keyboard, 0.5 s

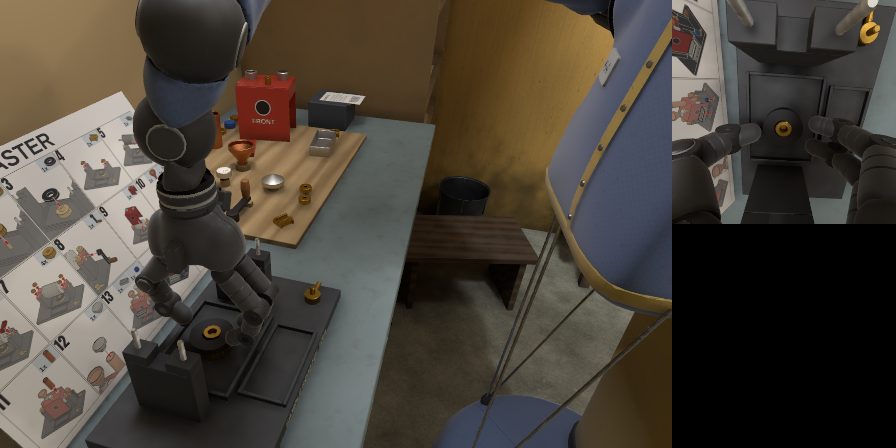R -147 435 428, 1 100 1, 96 -1 -27, 55, tips 0 -39 164, 15 39 166, -15 38 166. Camera 1293, 1 55 84, 100 -3 0

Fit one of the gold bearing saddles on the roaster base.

> r9 x1
